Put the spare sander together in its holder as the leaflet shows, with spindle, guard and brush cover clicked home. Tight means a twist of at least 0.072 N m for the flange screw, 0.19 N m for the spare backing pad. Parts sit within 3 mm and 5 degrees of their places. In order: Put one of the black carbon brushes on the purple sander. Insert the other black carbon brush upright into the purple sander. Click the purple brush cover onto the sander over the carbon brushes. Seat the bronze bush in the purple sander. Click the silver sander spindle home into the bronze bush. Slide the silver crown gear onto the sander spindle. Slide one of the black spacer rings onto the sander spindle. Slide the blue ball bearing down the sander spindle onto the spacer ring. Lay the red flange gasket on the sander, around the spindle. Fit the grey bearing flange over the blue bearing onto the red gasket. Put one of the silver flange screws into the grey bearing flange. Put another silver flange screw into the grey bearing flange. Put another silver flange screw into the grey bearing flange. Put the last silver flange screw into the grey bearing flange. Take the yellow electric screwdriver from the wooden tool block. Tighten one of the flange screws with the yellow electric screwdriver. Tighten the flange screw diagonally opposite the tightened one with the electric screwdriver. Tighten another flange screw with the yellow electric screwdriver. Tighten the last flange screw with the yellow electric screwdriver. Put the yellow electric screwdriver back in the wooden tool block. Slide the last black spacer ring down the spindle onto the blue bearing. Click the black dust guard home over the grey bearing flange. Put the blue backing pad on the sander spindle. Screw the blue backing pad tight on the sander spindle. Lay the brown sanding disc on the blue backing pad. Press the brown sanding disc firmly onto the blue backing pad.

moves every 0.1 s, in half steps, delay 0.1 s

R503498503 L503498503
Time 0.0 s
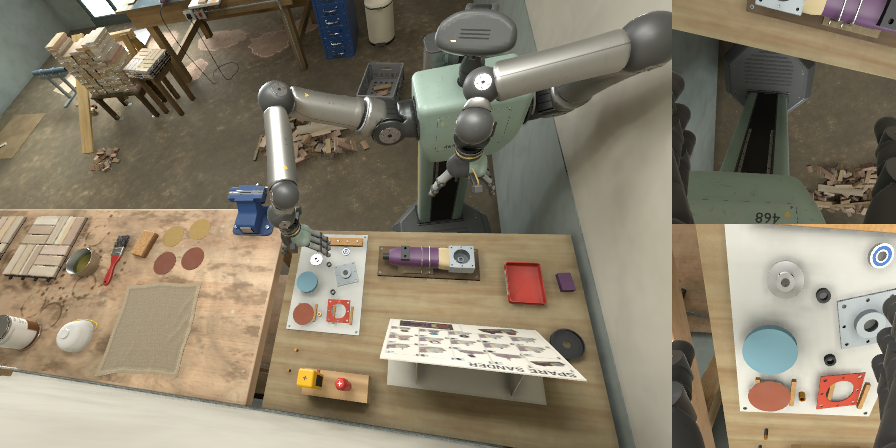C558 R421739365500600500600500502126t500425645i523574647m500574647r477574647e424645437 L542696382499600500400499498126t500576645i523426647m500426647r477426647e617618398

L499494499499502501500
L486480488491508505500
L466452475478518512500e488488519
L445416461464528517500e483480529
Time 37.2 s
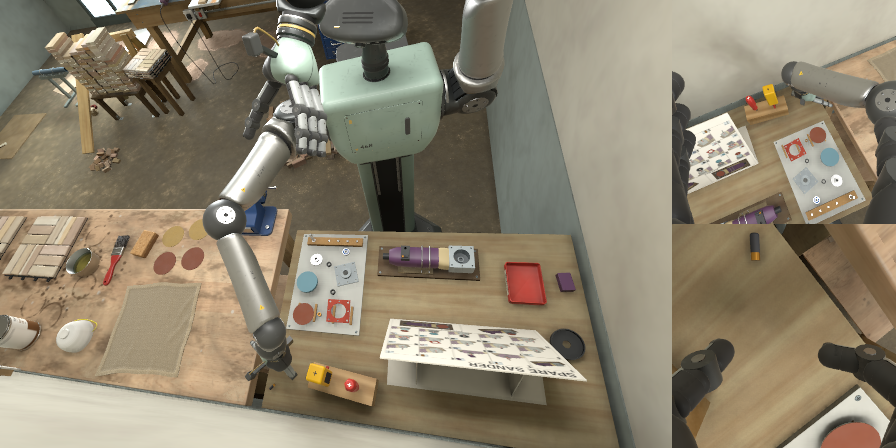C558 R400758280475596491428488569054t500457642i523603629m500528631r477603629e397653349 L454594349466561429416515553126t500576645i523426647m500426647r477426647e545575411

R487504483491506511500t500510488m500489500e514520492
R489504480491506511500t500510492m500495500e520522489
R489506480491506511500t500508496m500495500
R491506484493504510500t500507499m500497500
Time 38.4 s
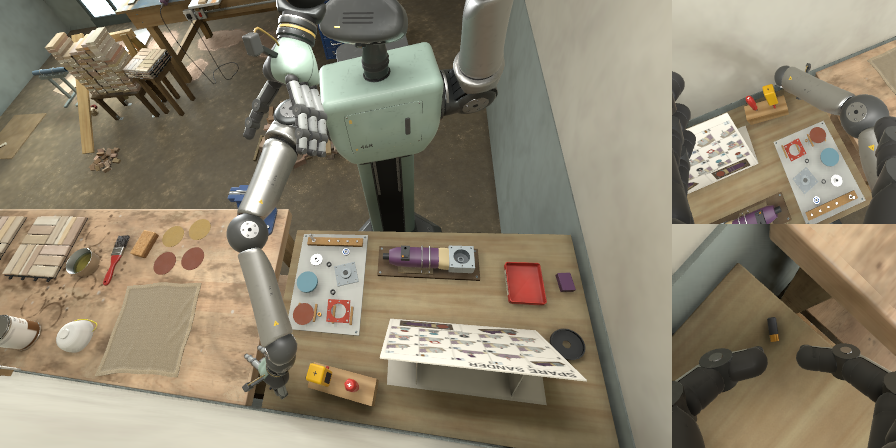C558 R392763268456588481439486578018t500480629i523603629m500516631r477603629e407664345 L454594349466561429416515553126t500576645i523426647m500426647r477426647e545575411

R497502494497502506500t500502500i500501500m500499500r500501500
R497502497t500501500i500499501m500498500r500499500
R497502497497502503500t500502500i500501499m500502501r500501499
R499502499t500501500
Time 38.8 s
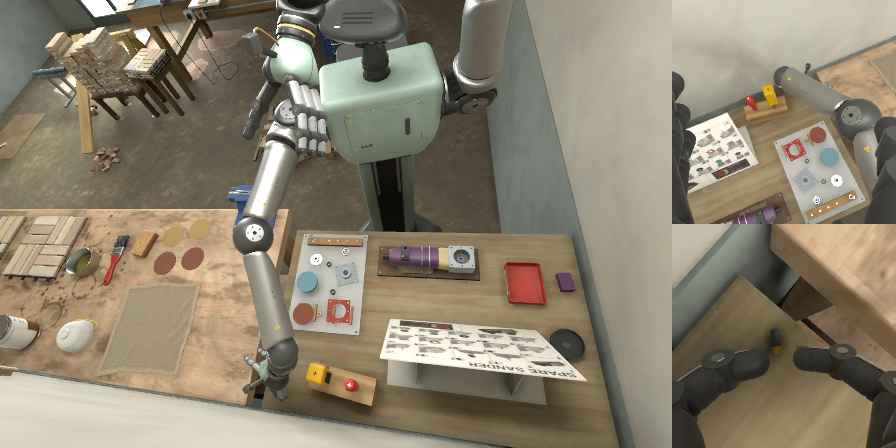C558 R390764266453586480441486579014t500481629i523601630m500513630r477601631e409667345 L453594349466561429416515553126t500576645i523426647m500426647r477426647e545575411

R501500499497500503500
R500498497t500501500r500503497
R500498500m500501500
hold
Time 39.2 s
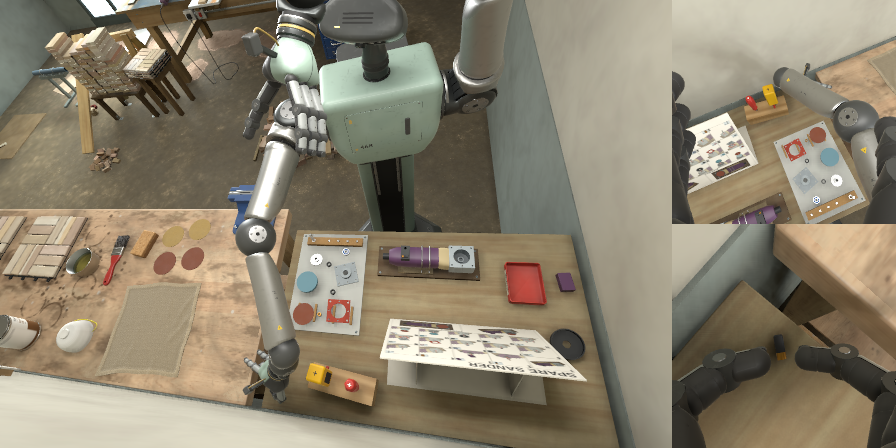C558 R390765265452585479441486580015t500482629i523601631m500515630r477601631e410669344 L453594349466561429416515553126t500576645i523426647m500426647r477426647e545575411

Rr500503497
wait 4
R501496504
hold
hold
hold
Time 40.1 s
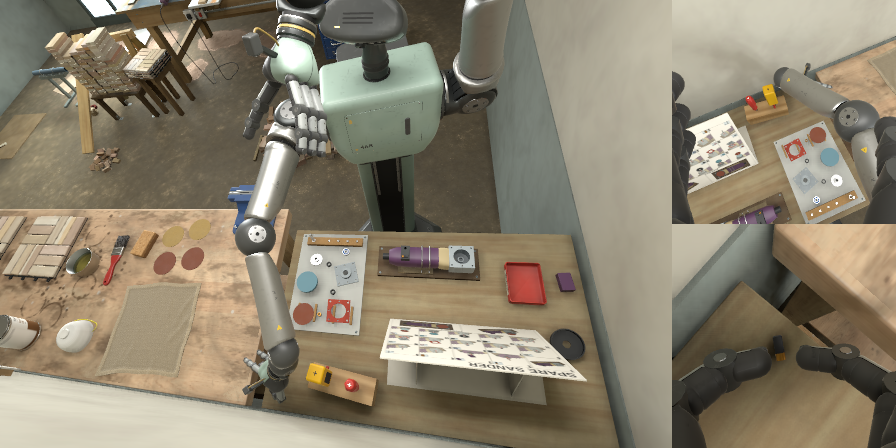C558 R390764265452585479441486580015t500483629i523601631m500515630r477600631e410669344 L453594349466561429416515553126t500576645i523426647m500426647r477426647e545575411

R500502503500502503500
R500506506
R500508506500500500500
R498508504
R500508506
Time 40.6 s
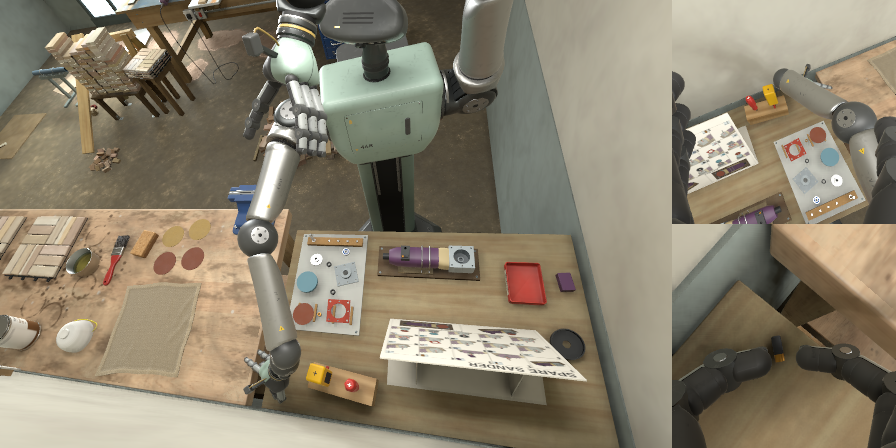C558 R390766266451585480442486580015t500483629i523601631m500515630r477600631e411670344 L454594349466561429416515553126t500576645i523426647m500426647r477426647e545575411

R503508506
R503508503
R503508503
R503508503500502500500
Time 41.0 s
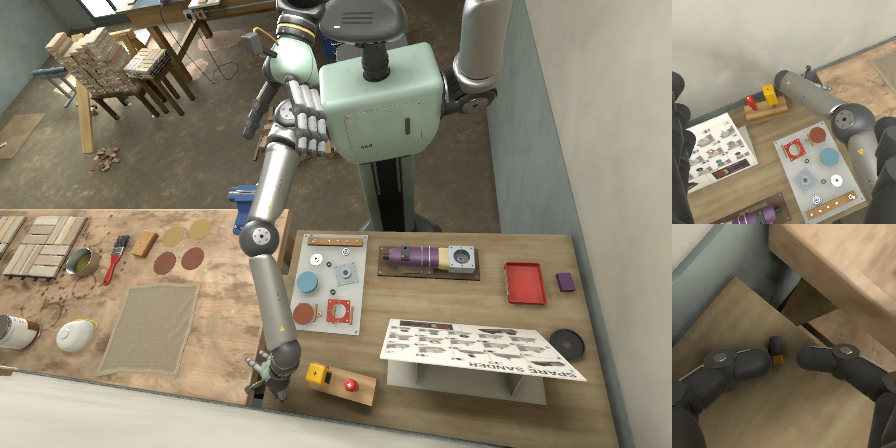C558 R389768266451585480442486580015t500483629i523601631m500515630r477600631e412672344 L453594349466561429416515553126t500576645i523426647m500426647r477426647e545575411

R501508504
R501508504
R500508503
R503504503
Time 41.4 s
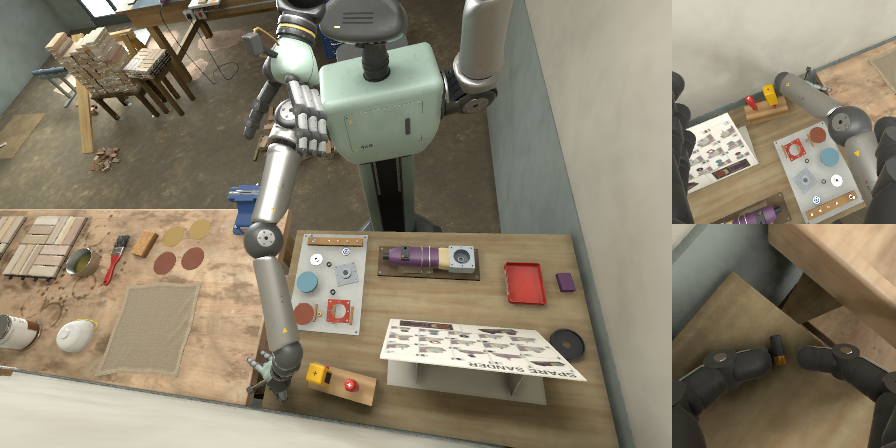C558 R389771266451585480443486581015t500483629i523601631m500515630r477600631e413674344 L454594349466561429416515553126t500576645i523426647m500426647r477426647e545575411

R503500503
hold
hold
hold
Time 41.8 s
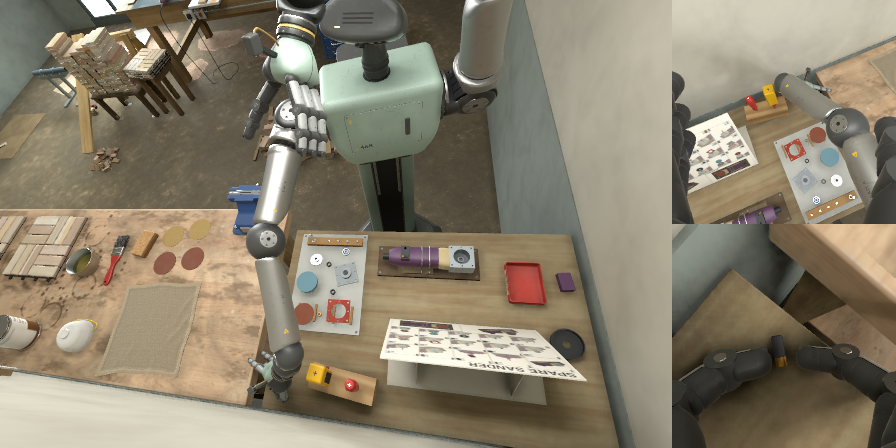C558 R389772266451585480443486581015t500483629i523601631m500515630r477600631e414675344 L453594349466561429416515553126t500576645i523426647m500426647r477426647e545575411

R503498503
R504500504
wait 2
R503498503
hold
Rt500499501
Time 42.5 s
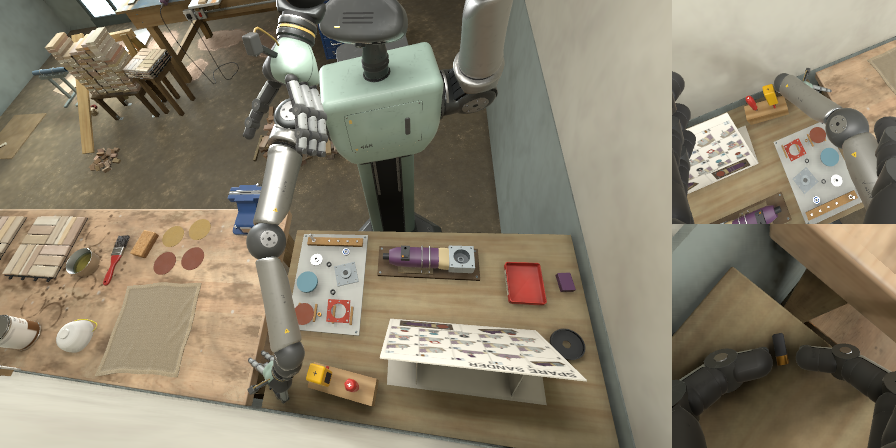C558 R390772266451585480443486581014t500483628i523601631m500515630r477600631e415675344 L453594349466561429416515553126t500576645i523426647m500426647r477426647e545575411

Rt500501501m500499500r500502498
Rt500504501m500495500
hold
Rt500504500m500495500r500503497
Rt500504500m500495500
Rm500495500
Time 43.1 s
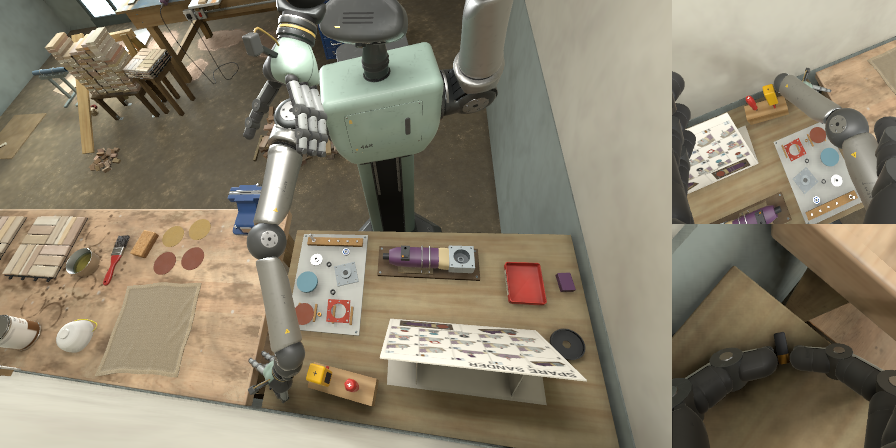C558 R390772266451585480443486581007t500487629i523601631m500511630r477599632e415675344 L454594349466561429416515553126t500576645i523426647m500426647r477426647e545575411

Rt500503500m500495500
Rt500499500m500499500
Rt500501498i500500499m500497497r500502498
Rt500502497i500497503m500495496r500499501
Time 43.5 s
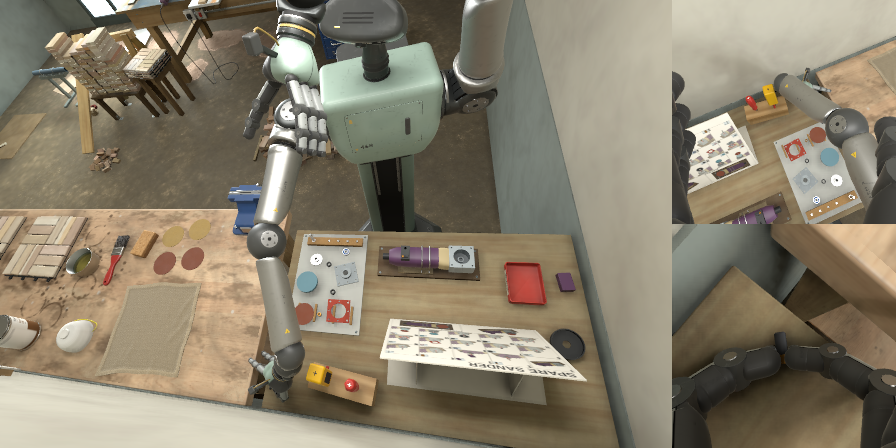C558 R390772266451585480443486581002t500488629i523601631m500508631r477599632e415675344 L453594349466561429416515553126t500576645i523426647m500426647r477426647e545575411

Rt500503498i500494505r500496503
Ri500494505m500495498r500495504
R503498503t500503499m500497499
Rm500496499r500497502
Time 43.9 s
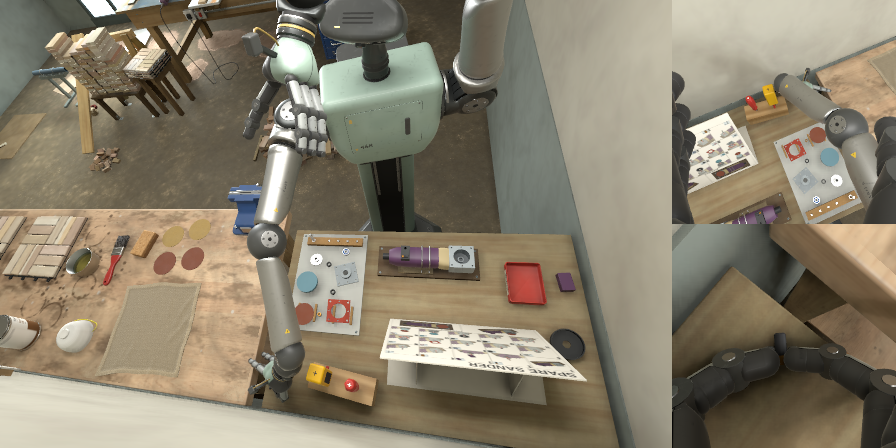C558 R390772266451585480443485581002t500488629i523599632m500508630r477596635e415675344 L453594349466561429416515553126t500576645i523426647m500426647r477426647e545575411

Ri500495504m500496498r500499501
Rt500504498i500494504m500495497r500499501
R503496503i500494505r500497502
R503494503r500498501
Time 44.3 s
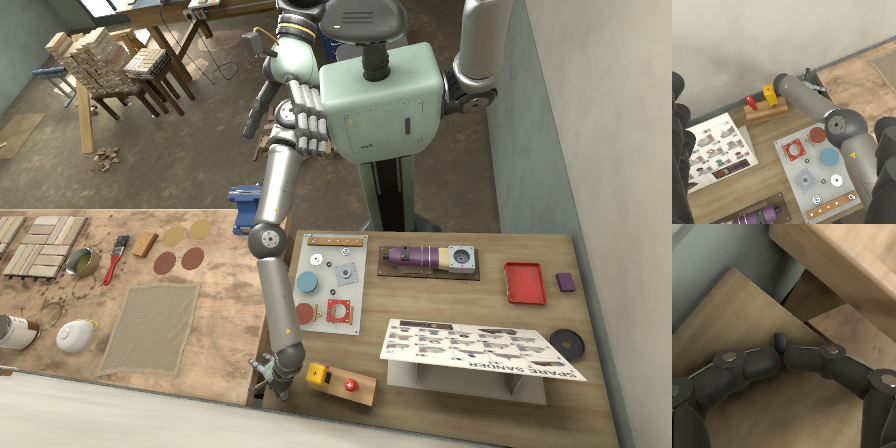C558 R390772266450585480443485581002t500488629i523598633m500508631r477593637e415675344 L453594350466561429416515553126t500576645i523426647m500426647r477426647e545575411

R501492501i500494505
R500490503r500498501
R500486503t500503498i500496503r500496502
R503484503i500499501m500496498
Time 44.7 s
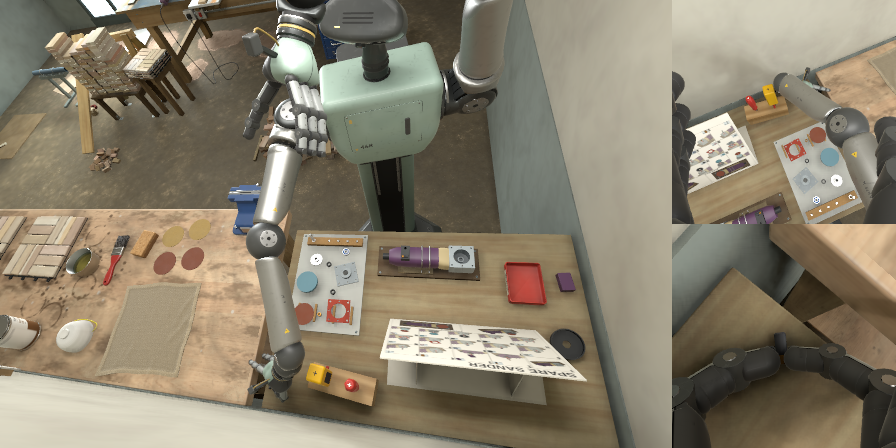C558 R390771266451585480443485581002t500488629i523594637m500508631r477591639e414674344 L453594349466561429416515553126t500576645i523426647m500426647r477426647e545575411

R503488503i500502499
R501494504t500502499i500503497m500497499r500501499
Ri500503498r500502499
Rm500497498r500503498
